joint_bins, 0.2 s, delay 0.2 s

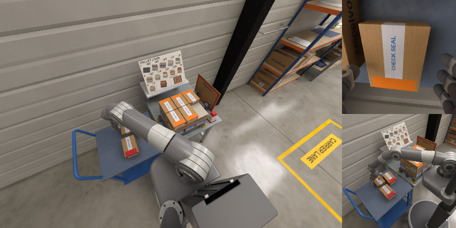R joints -32 83 -2 53 -26 47 -59, 697 326 88, 16 -12 -98, 3 99 -11, 134, tips 0 -80 176, 30 77 179, 0 77 178, -30 77 178. Torso joints 920. Base. Camera 5 127 1078, 51 -24 -82, -42 -91 0

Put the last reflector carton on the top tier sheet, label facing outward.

128 136 127 118 127 133 127 225 128 128 128 128 128 128 128 128 128 128 128 128 128 128 128 128
